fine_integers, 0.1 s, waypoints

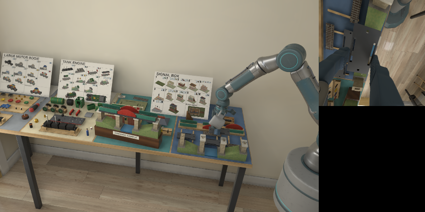R 402 378 166, -7 3 -100, -92 38 8, 56. Base. Camera -775 1024 1102, 83 -21 -52, -22 -98 5
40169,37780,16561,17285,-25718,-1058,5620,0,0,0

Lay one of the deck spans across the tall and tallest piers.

39588,40307,15901,17303,-25690,-1099,4636,-72,29,0
